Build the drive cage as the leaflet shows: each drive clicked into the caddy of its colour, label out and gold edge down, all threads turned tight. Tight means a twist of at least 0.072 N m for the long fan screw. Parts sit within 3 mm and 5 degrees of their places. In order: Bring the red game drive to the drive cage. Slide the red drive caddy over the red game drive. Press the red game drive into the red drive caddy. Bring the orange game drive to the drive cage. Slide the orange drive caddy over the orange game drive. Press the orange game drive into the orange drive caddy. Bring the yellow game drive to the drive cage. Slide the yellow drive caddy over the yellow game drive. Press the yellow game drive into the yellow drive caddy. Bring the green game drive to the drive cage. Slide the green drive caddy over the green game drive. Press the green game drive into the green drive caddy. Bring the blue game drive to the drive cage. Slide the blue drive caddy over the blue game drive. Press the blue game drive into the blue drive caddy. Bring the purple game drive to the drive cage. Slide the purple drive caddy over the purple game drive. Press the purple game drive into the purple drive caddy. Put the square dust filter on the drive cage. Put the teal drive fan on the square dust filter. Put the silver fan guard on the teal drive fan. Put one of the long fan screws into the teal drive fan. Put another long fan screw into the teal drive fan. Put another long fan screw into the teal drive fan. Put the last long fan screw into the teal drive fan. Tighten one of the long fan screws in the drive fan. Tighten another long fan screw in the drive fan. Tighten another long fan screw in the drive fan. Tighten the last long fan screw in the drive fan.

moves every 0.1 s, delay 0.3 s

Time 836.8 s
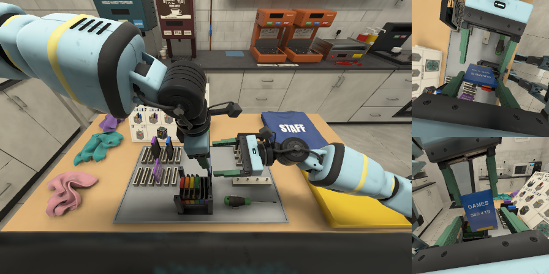C546 R509591309401517501498483599088e628581268 L504582310517597517502517401069e420509294 E500546

R490503500
R492502500
R496501500
R499500500
hold
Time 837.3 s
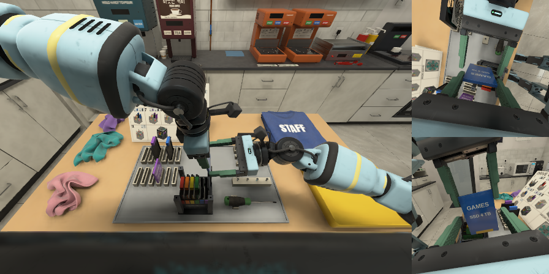C546 R505592309402518500497483599088e626581271 L504582310517597517502517401069e420509293 E500546

R500500500500500500472
hold
hold
hold
hold
hold
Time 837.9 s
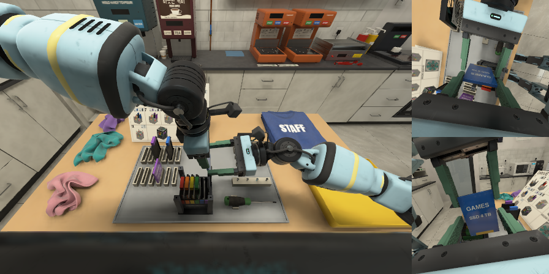C546 R505592309402518500497483599070e625581271 L504582310517597517502517401069e420509293 E500546

hold
hold
L500500500500500500515
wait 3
L495500500
L486498499
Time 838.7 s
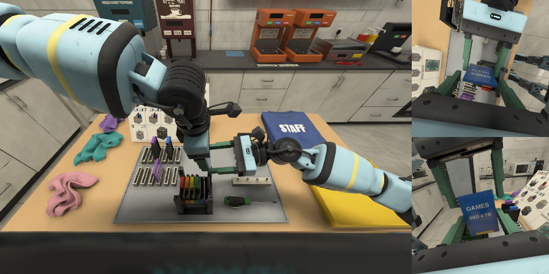C546 R505592309402518500497483599069e625581271 L504582310517597517502517401084e420509293 E500546

L476500504500500501500
L468504514499500502500
L466511524497500503500
L469516533496500504500
L472520538495500504474e492516503
